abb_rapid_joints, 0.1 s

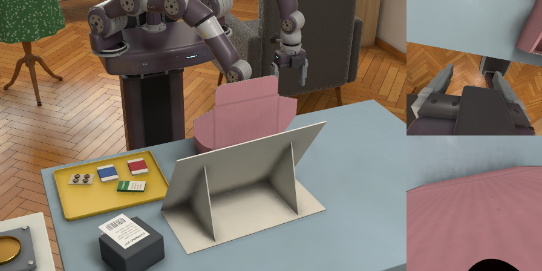R joints -38 56 17 67 0 40 38, 453 113 58, 0 -1 -100, 0 -100 1, 56. L joints 35 11 39 109 0 21 -35, 309 365 129, 0 0 -100, 0 -100 0, 94. Torso joints 788. Base. Camera 1915 -528 1044, -80 29 -52, 35 94 -2
T_ROB_R: MoveAbsJ [-37.6,55.5,16.8,67.5,-0.4,40.3,37.7], vmax, fine, tool0;
T_ROB_R: g_MoveTo 56.3;
T_ROB_L: MoveAbsJ [35.1,10.7,39.0,109.1,-0.1,21.1,-35.1], vmax, fine, tool0;
T_ROB_L: g_MoveTo 94.0;
Set_torso [787.7];
Set_base [0.0,0.0,0.0];

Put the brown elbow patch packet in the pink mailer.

T_ROB_R: MoveAbsJ [-37.4,59.7,17.3,64.9,-0.3,37.5,37.4], vmax, fine, tool0;
T_ROB_R: g_MoveTo 46.8;
T_ROB_L: MoveAbsJ [35.2,10.7,39.0,109.2,0.0,21.2,-35.3], vmax, fine, tool0;
